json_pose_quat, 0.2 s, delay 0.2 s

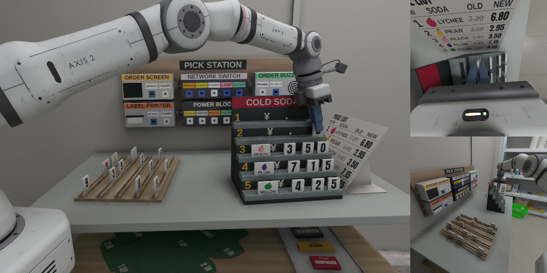R 573 -607 173, 7 -25 -97, -97 -25 0, 4. Camera -226 -404 337, 96 15 -24, 15 -99 -1
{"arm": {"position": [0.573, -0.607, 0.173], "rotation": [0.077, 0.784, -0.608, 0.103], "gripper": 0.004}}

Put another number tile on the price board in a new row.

{"arm": {"position": [0.573, -0.607, 0.168], "gripper": 0.000}}
